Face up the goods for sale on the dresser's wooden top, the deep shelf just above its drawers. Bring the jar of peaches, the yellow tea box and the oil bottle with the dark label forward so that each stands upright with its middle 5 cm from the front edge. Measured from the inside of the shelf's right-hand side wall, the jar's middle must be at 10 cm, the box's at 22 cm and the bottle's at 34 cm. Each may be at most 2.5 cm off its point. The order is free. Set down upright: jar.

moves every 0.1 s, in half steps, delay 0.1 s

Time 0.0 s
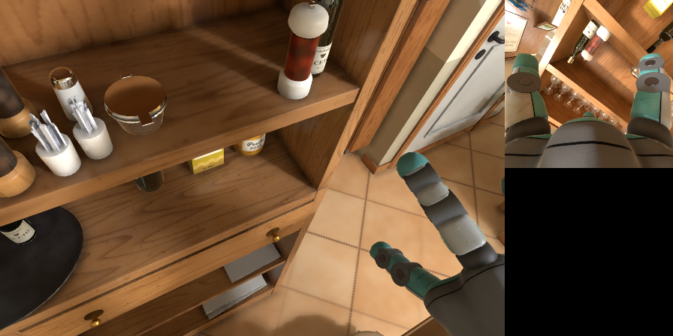C556 R550566280479515597404516477133t500420620i570540620m430540620e649508257

hold
R500504500
R500514500e500514500
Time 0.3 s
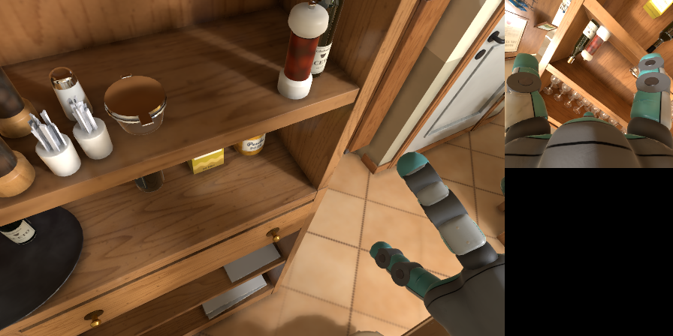C556 R550566280479515597404516477133t500420620i570540620m430540620e649508257

R500528500e502532501
R500542500e500544500
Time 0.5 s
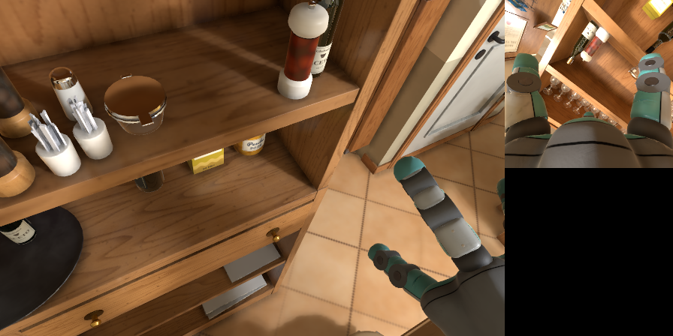C556 R550569280479515597404516477133t500420620i570540620m430540620e649510257

R500552500e493542498
R500552500e491540498
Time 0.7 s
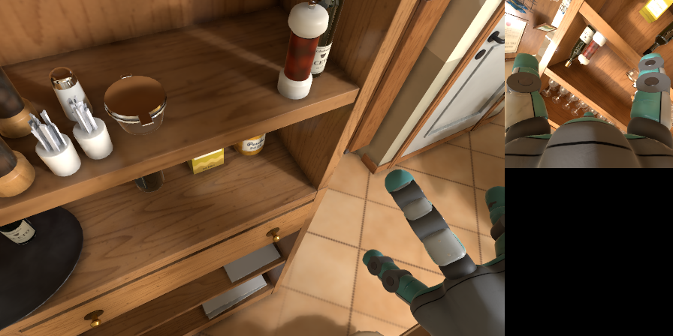C556 R550575280479515597404516477133t500420620i570540620m430540620e648515257

R500544500e498542499
R502542499e500542500
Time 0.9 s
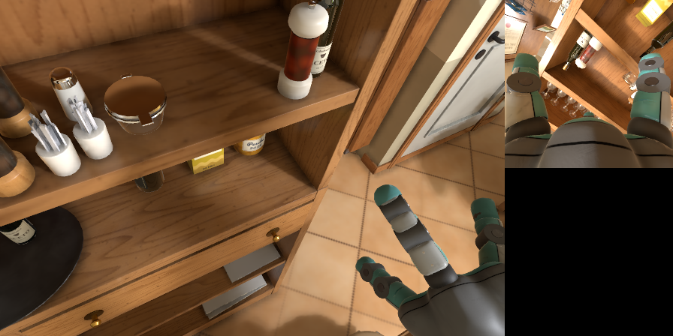C556 R550580280479515597404516477133t500420620i570540620m430540620e647519256

R502542499e500542500
R500540500e502542501
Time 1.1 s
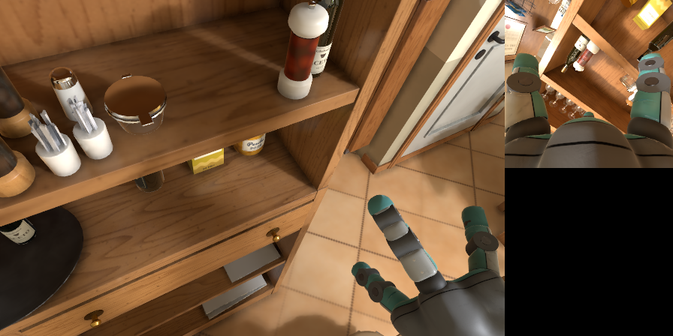C556 R550584280479515597404516477133t500420620i570540620m430540620e647522256

R498538501e502542501
R500540500e502542499
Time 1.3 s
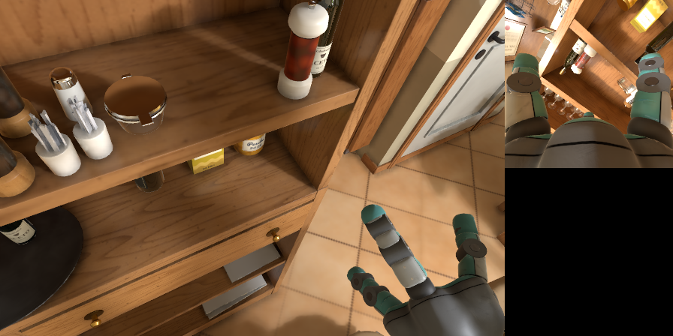C556 R550589280479515597404516477133t500420620i570540620m430540620e648528256

R502540499e502542501
R500536500e507544502
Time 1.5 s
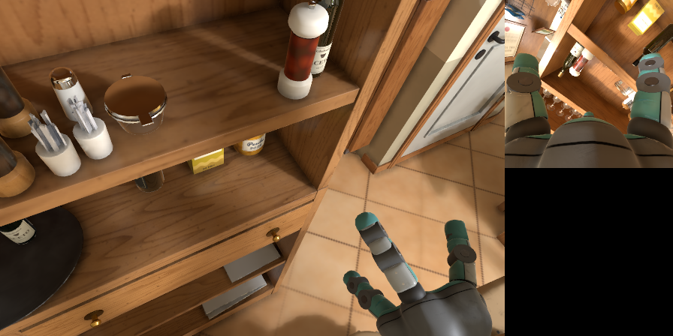C556 R550593280479515597404516477133t500420620i570540620m430540620e648533256

R500526500e511542503
hold
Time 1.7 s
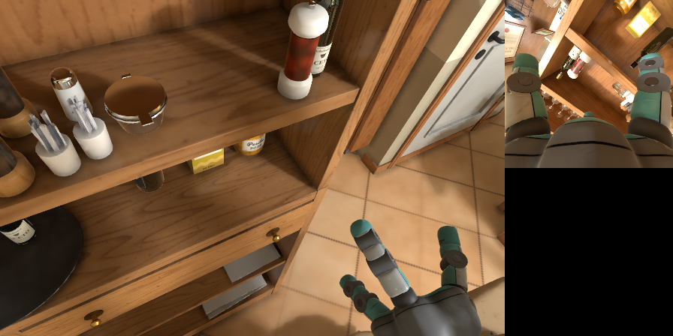C556 R550596280479515597404516477133t500420620i570540620m430540620e649537257

hold
hold
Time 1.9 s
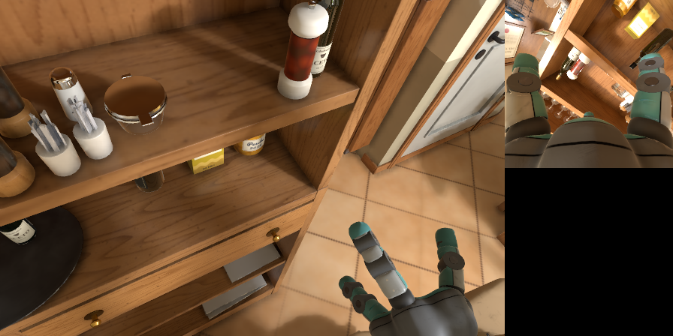C556 R550596280479515597404516477133t500420620i570540620m430540620e649538257

hold
hold
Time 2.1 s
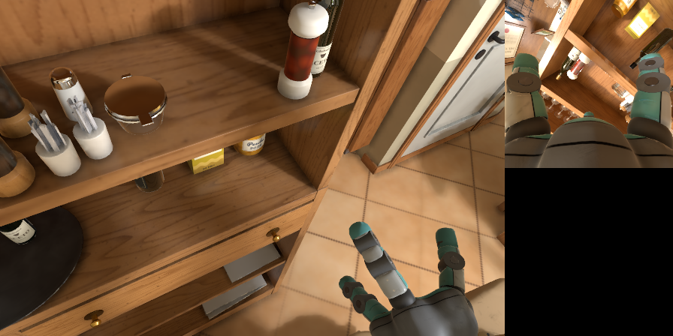C556 R550597280479515597404516477133t500420620i570540620m430540620e649538257

R491510515502496491500t500502500i499499500m501499500
R479520530504492482500t500505500i496498500m504498500
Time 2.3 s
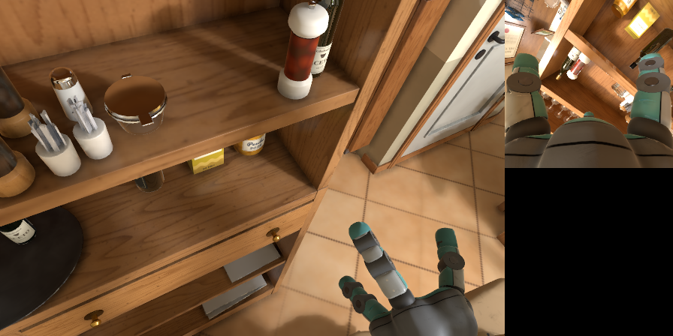C556 R550597281479515597404516477133t500420620i569540620m431540620e649538257

R466530544505490474500t500505502i493496503m507496503
R458536552506488469500t500501500i500500499m500500499
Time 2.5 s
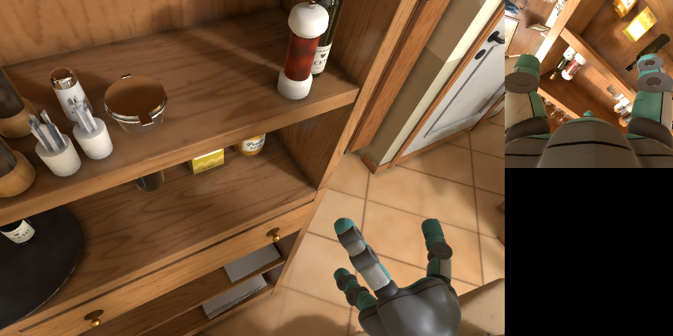C556 R547599285477515596407524474133t500423620i567539620m433539620e647537255

R454540560508484467500t500501500i499500500m501500500
R453544564507484465500t500507502i491495503m509495503
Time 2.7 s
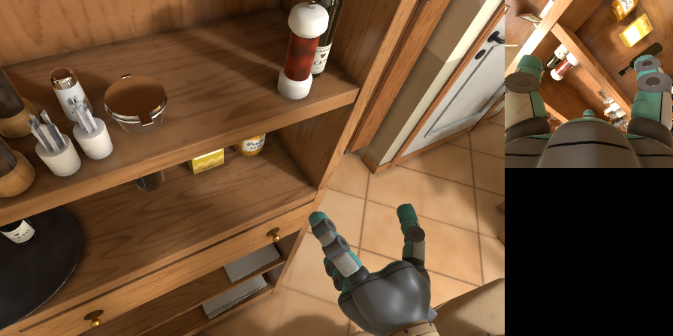C556 R541604292473515595413539470131t500424620i566538621m434538621e638536251

R451546567505484465500t500499499i501500499m499500499
R449546565505484465500t500501500i498499500m502499500
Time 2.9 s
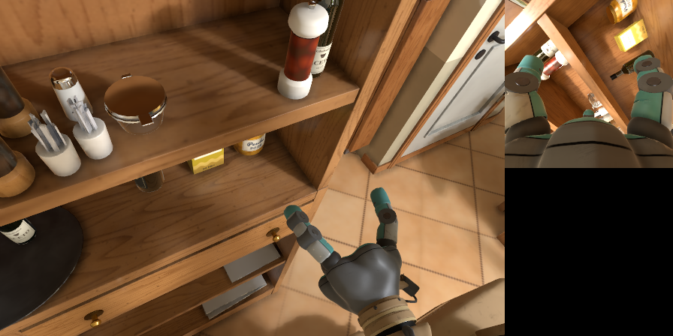C556 R536609299470517594420550466123t500427621i562536622m438536622e630535250

R451544565506484467500t500506501i492495502m508495502
R451544565508482467500t500499499i501501499m499501499
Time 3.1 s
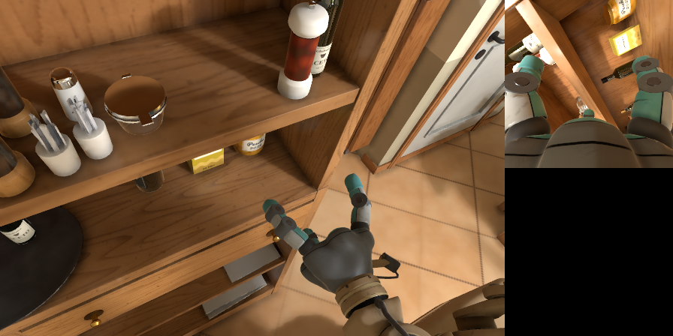C556 R530614306467518593429560463123t500427621i562536622m438536622e622536251

R451544565508482467500t500504501i495497501m505497501
R451544565509484464500t500495498i506503497m494503497
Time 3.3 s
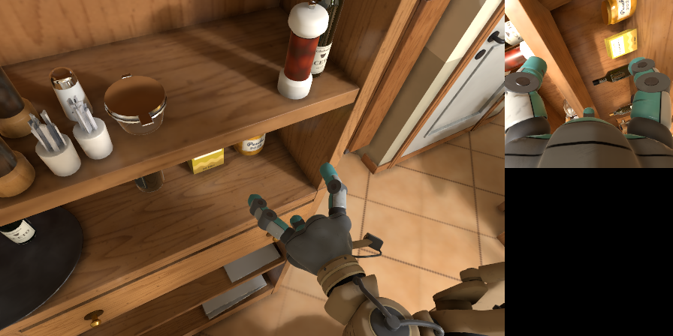C556 R525619313463519591439569461120t500428621i560535622m440535622e613537253

R452542562510486466500
R454540562510486466500
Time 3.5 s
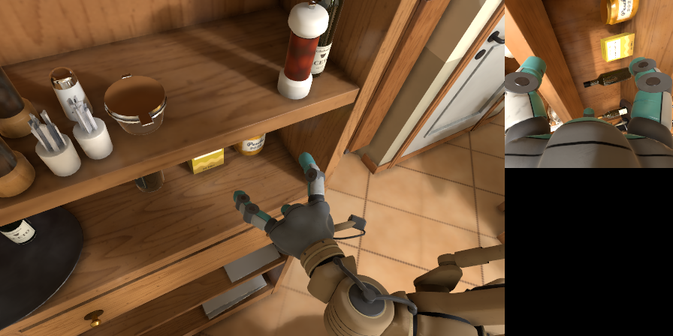C556 R520623320461520590451578461124t500426620i562536621m438536621e605539256

R456540559510484466500
R456540559512486466500
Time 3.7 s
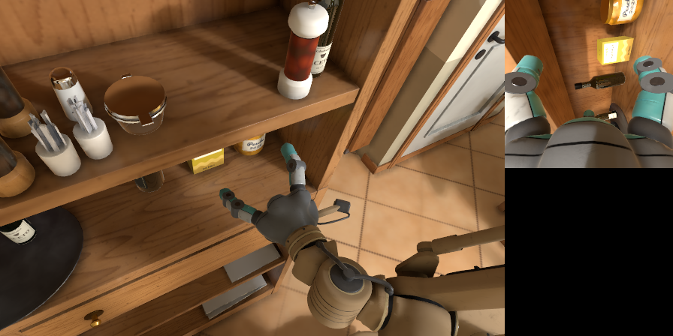C556 R515628326459522588463585462129t500425620i564537620m436537620e599541259

R455540557512486468500
R455540557512486468500
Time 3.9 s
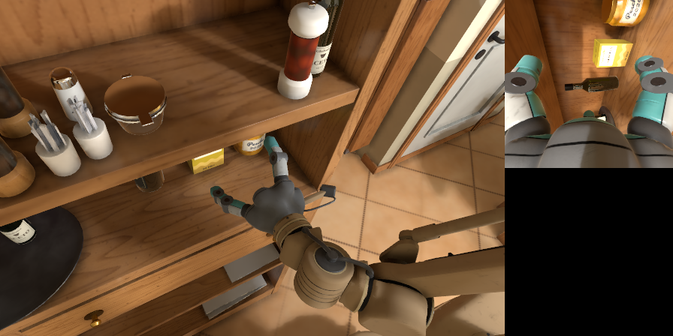C556 R511631331458523588472589464129t500424619i565537620m435537620e595543261

R457538557514488467500
R457536555514488467500
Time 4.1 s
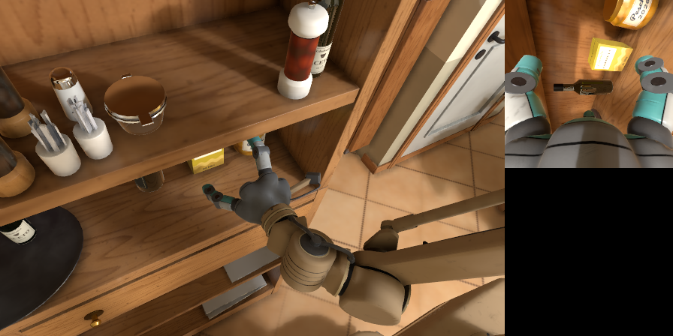C556 R506636338456524587488594468130t500424619i565537619m435537619e587548268

R459534550511490470500
R464532545510492475500
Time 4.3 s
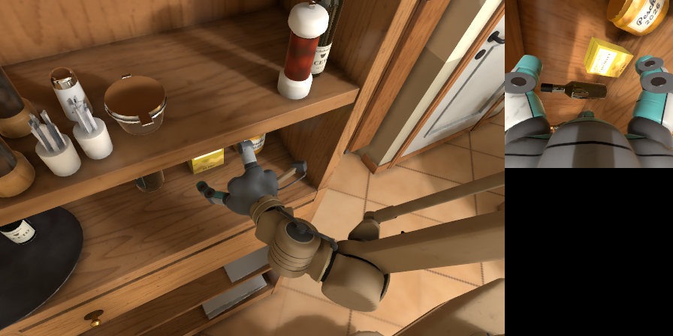C556 R501640344455525586500596472130t500424619i565537619m435537619e582551271

R472524536509494479500
R480518526507496486500
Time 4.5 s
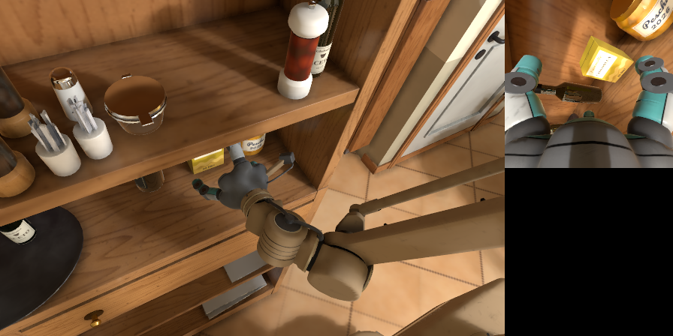C556 R498643348456525586509597476130t500424619i565537619m435537619e579554274

R491510513502498493500
hold
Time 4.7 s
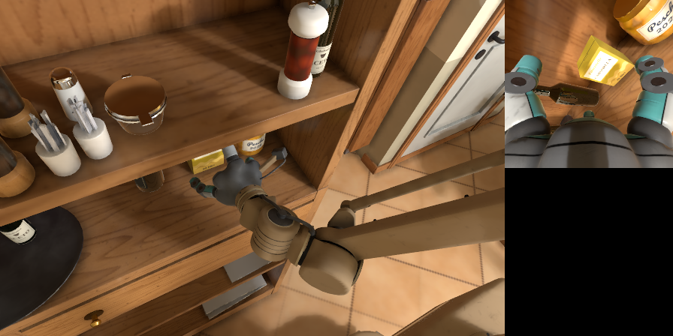C556 R496644350456526586512597477130t500424619i565537619m435537619e578556275

R500498500
hold
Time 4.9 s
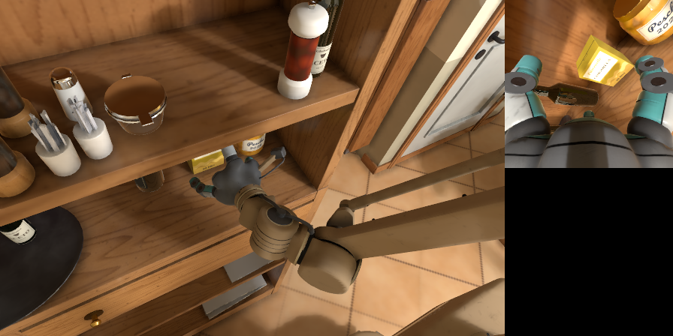C556 R496644350456526586512597477130t500424619i565537619m435537619e578555275

R499500502t500502500i498499500m502499500
R491506519t500502501i497498501m503498501
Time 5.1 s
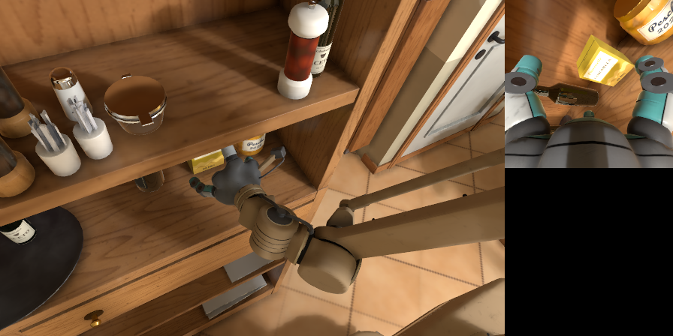C556 R496644350456526586512597477130t500424619i565537619m435537619e578555275

R481514538t500507502i492495503m508495503
R473520555t500501500i499500500m501500500
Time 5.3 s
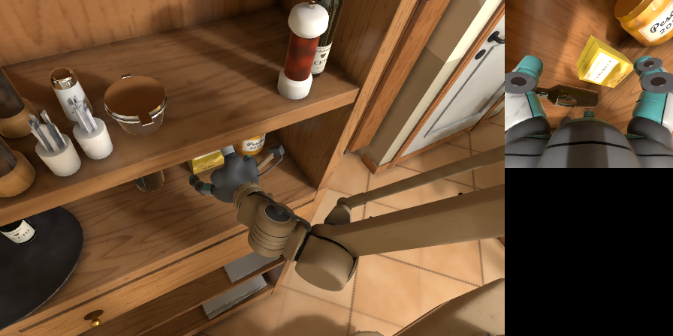C556 R495645352456526586512597477126t500426620i563536620m437536620e577556276

R468522560t500504501i495497501m505497501
R469520562t500506501i491495501m509495501
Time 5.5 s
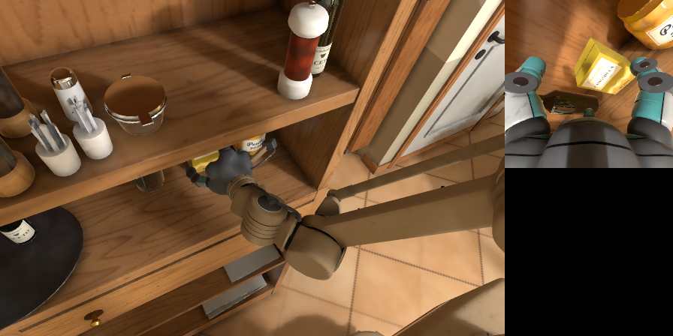C556 R491648360456526586512597477120t500428620i560535621m440535621e574561281

R470516558t500499499i501501499m499501499
R474514550i505503499m495503499
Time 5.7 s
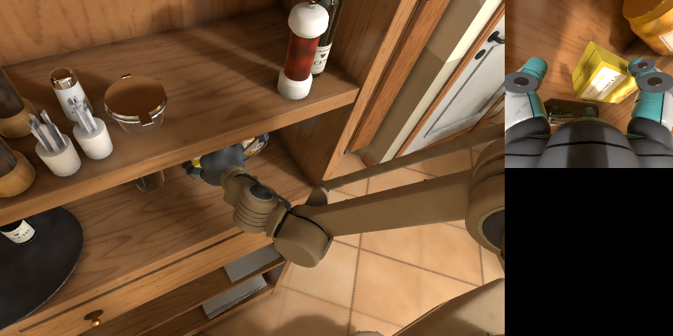C556 R487650367456526586512597477111t500432621i556532621m444532621e572565284

R478512541i507504498m493504498
R484508533
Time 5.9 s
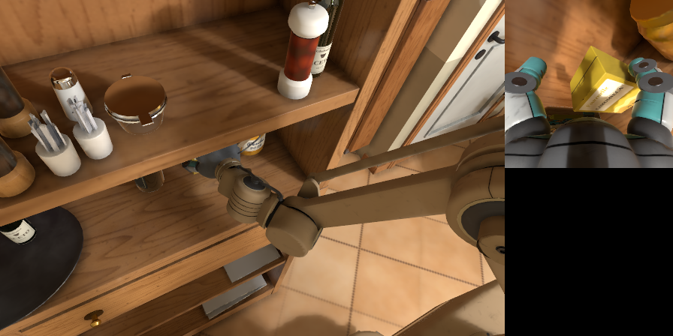C556 R485651371456526586512597477121t500428620i561535620m439535620e570567287

R490506525
R495504514
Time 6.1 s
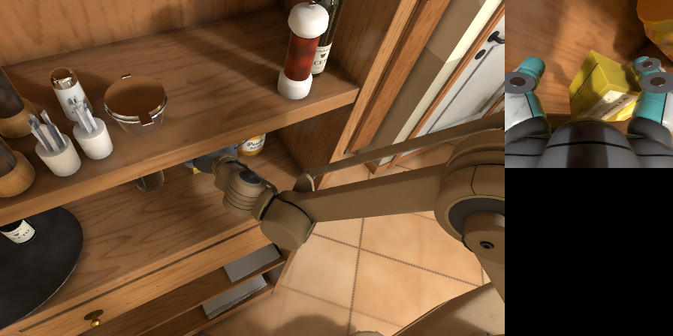C556 R484652374456526586512597477123t500428620i562536620m438536620e570568288

hold
hold
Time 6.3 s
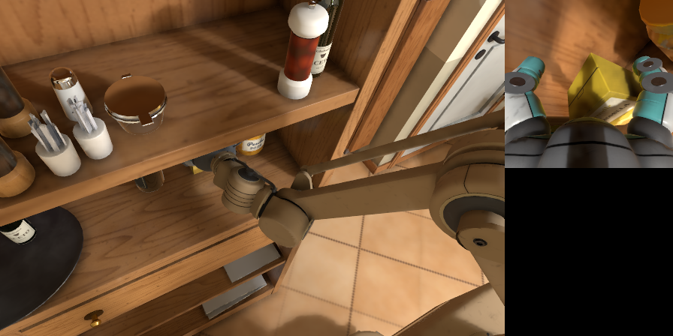C556 R483653375456526586512597477124t500428620i563536619m437536619e569570289

R499498498
hold
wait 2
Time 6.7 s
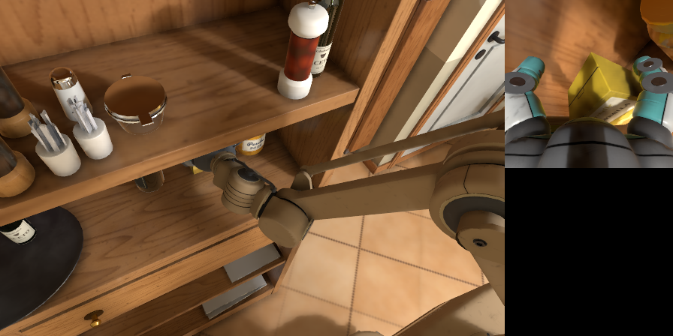C556 R483652375456526586512597477124t500428620i563536619m437536619e569570289

hold
R500498500
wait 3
Ri492495502m508495502
hold
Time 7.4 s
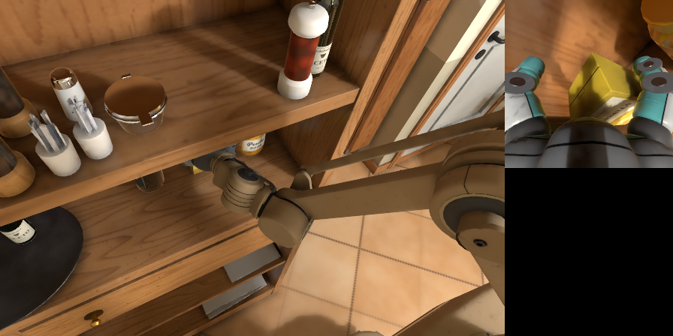C556 R483652375456526586512597477124t500428620i563536619m437536619e569570289

Ri492495502m508495502
Ri492495501m508495501
